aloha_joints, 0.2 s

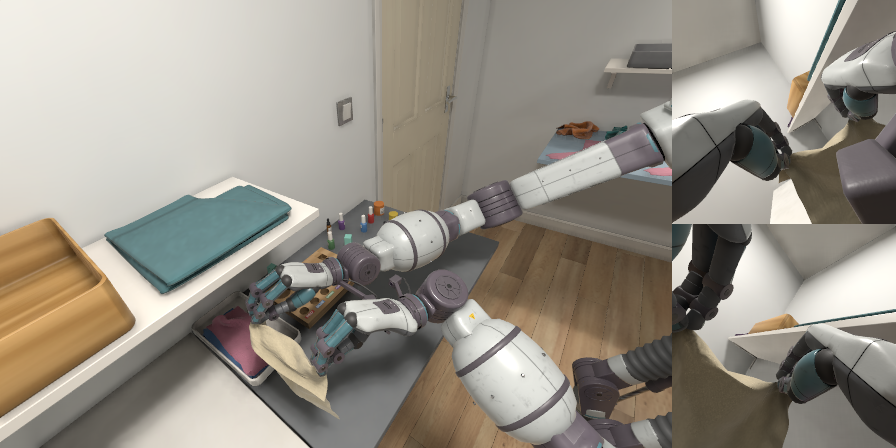R joints 76 7 -60 63 53 8 -6, 940 254 250, 63 63 -46, 32 32 89, 0, tips 21 54 151, 29 68 154, 6 67 153. L joints 46 27 -33 109 -54 -85 69, 783 319 248, 58 59 -56, -40 -39 -83, 0, tips 21 -54 150, 30 -67 153, 5 -68 153. Torso joints 484. Base. Camera 631 606 755, 28 -78 -57, -96 -27 -9
[0.801, 0.477, -0.575, 1.899, -0.938, -1.486, 1.196, 0.00, 0.021, -0.054, 0.150, 0.030, -0.067, 0.153, 0.005, -0.068, 0.153, 1.321, 0.117, -1.048, 1.106, 0.921, 0.134, -0.103, 0.00, 0.021, 0.054, 0.151, 0.029, 0.068, 0.154, 0.006, 0.067, 0.153, 0.484, 0.000, 0.000, 0.000]

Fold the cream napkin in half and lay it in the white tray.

[0.806, 0.473, -0.576, 1.882, -0.935, -1.480, 1.200, 0.00, 0.023, -0.062, 0.147, 0.030, -0.061, 0.151, 0.006, -0.066, 0.152, 1.339, 0.116, -1.078, 1.078, 0.926, 0.156, -0.078, 0.00, 0.023, 0.063, 0.148, 0.029, 0.060, 0.150, 0.006, 0.066, 0.152, 0.484, 0.014, 0.000, 0.000]
